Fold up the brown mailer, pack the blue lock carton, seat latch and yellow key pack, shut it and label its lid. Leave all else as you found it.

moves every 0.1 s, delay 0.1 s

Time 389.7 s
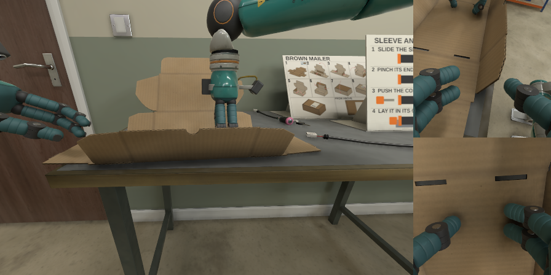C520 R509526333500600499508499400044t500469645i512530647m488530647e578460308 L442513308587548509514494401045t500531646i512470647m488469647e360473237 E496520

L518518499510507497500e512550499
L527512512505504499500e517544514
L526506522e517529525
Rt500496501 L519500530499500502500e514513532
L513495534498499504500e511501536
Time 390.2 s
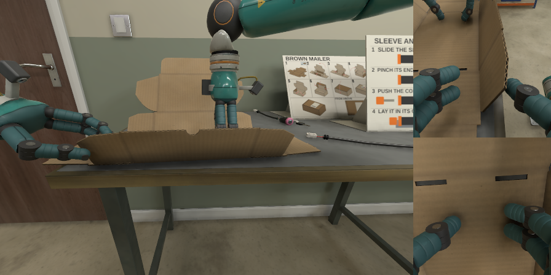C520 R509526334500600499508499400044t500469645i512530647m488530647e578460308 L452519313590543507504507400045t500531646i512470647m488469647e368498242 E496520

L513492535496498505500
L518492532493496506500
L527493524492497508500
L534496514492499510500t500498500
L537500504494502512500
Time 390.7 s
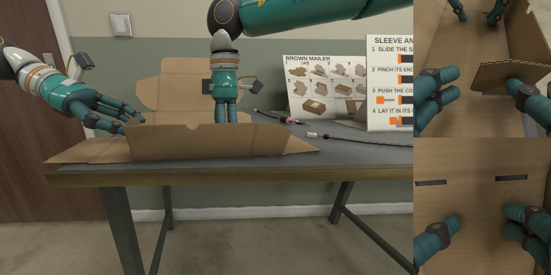C520 R509526334500600500508500400044t500469645i512530646m488530647e578460308 L462515326584554505507498400046t500532646i512470647m488469647e374495258 E496520

L536505495496506513500
L533509487498507512500
L528512484499507510500
L516509489
Rt500495501 L502503499
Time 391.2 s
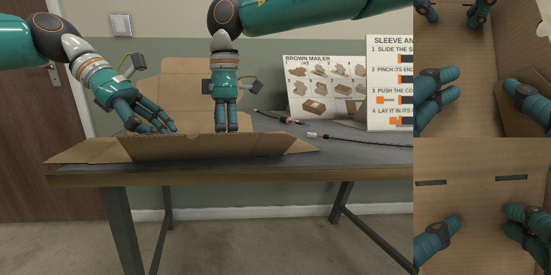C520 R509526334500600500508500400044t500469645i512530646m488530647e578460308 L479518320571570494497494400043t500530645i512470647m488469647e383491274 E496520

L484494512500497496500t500501500
L468488522500493491500
L456491518501492487500t500502500
L448497508503492486500t500501500
Rm500502501 L445499503501492487500
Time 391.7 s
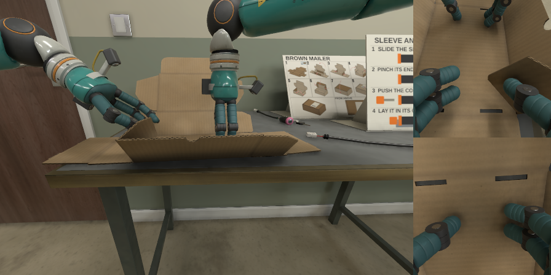C520 R509526333500600499508500400044t500469645i512530646m488530647e578460308 L465514326580560501506495400044t500531645i512470647m488469647e378491267 E496520

L445499506496493489500
L447499516490492490500
Rm500502501 L453500528486492491500e503497507
L469502542484492492500
Rt500495502i500500502 L484504552483492493500
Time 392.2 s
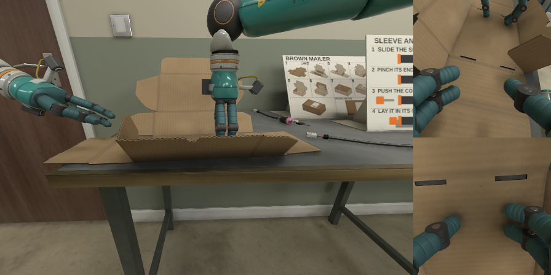C520 R509526334500600500508500400044t500469645i512530646m488530646e578460308 L438513335589544507519478404044t500531645i512470647m488469647e372492256 E496520

L496507553484492494500
L502507549485493495500
L503505532490495497500
L503503514
Rt500494501
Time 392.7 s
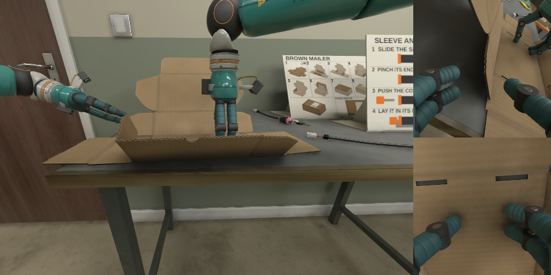C520 R509526334500600500508500400044t500470646i512530647m488530647e578459308 L436515357593537508525454415044t500531645i512470647m488469647e388491279 E496520

hold
hold
hold
L515505500
Rt500494501 L530507497
L533505488501501501500
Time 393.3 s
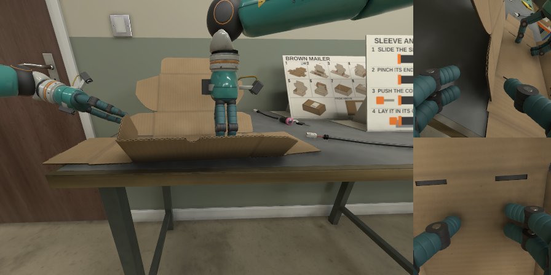C520 R509526334500600500508500400044t500469646i512530647m488530647e578460308 L439516357592537508526454415044t500531645i512470647m488469647e388492278 E496520

L527499480504502502500
L518495472509504503500
L513492469512506504500
L517491472509505505500
L526491479504501506500i500503499
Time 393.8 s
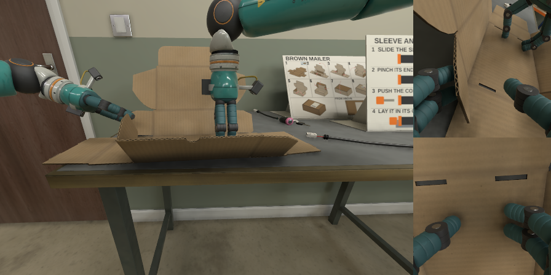C520 R509526333500600500508500400044t500469646i512530647m488530647e578460308 L452514344591541508523466409045t500531645i512468647m488469647e381496268 E496520

L534494489502495507500
Ri500500501 L538498497503489507500i500505499
L538503506503483507500
Rt500493501 L535509514501479507500i500503500
L530514519500478506500
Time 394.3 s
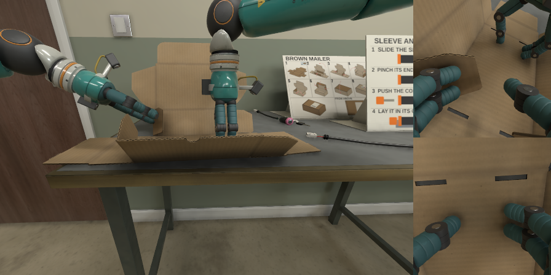C520 R509526334500600500508500400044t500469646i512530647m488530647e578460308 L469512339582552524540476412044t500531645i512471646m488470647e377491266 E496520

Ri500500501 L525517520499479504500
L514512514499487502500i500499501e510500512
Rm500503501 L502503504499497500500i500498501
L485492492500508498500
L472485482501517496500e480492479
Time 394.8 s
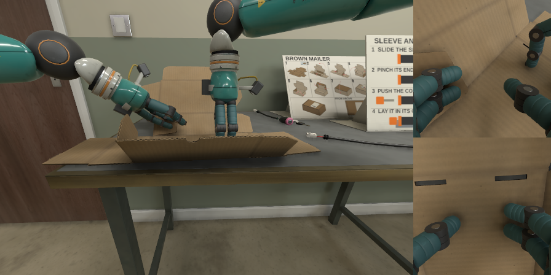C520 R509526333500600500508500400044t500469645i512530646m488530646e578460308 L479518346569557544564479426043t500531645i512471647m488470646e381489272 E496520

Rt500494501 L462486483500522494500e484503477
L457490487498523493500e491510482
Ri500500502 L460490492493516495500
L466489495487507500500
Ri500500502 L480484494483497506500
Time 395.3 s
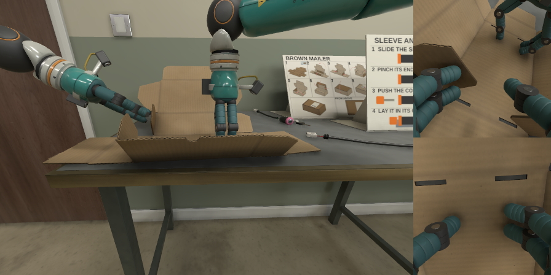C520 R509526333500600500508500400044t500469645i512530646m488530646e578460308 L461510337584551516535472411044t500531645i512471647m488470647e374488263 E496520

Rm500503502 L494480490481490512500
L501479487481486515500
Rt500495501 L504480488481485515500
L507482489482484515500
L510485491483483516500
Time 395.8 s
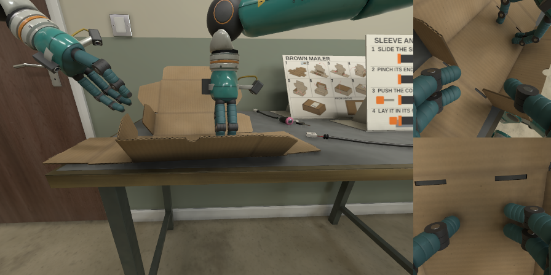C520 R509526334500600499508499400044t500468645i512530646m488530647e578460309 L456501331569572509556454431044t500531645i512471647m488470647e372472266 E496520

L515491493485482517500
L521495496487481518500
Rt500496501i500501502 L525499498490481518500
L528502500491480518500
Rm500504501 L530504501491480519500
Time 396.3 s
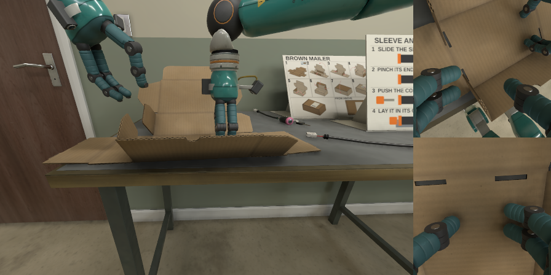C520 R509526333500600499508499400044t500468645i512530647m488530647e578460308 L464496326539592508588465467044t500531645i512471647m488470647e382461280 E496520

L531505502492480519500
Rt500497501 L531512501492481518500
L528520501493482517500
L521530502495488511500e537504517
L513538503498495504500e516513507
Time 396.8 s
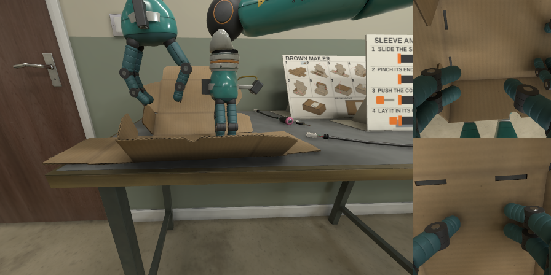C520 R509526334500600499508499400044t500469645i512530647m488530647e578460309 L479501326504600501600496504044t500531645i512471647m488470647e409456297 E496520

L507543502
L505541502500500500500
L503531502
L501523501
Ri500500501 L500519501
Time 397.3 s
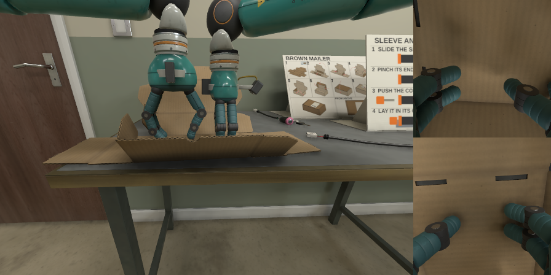C520 R509526334500600499508499400044t500469645i512530647m488530647e578460308 L484521326500600500600500509044t500531645i512471647m488470647e414465300 E496520

Rt500497501 L500517501
L500512501
Li500499500
hold
hold
L499510501m500501501
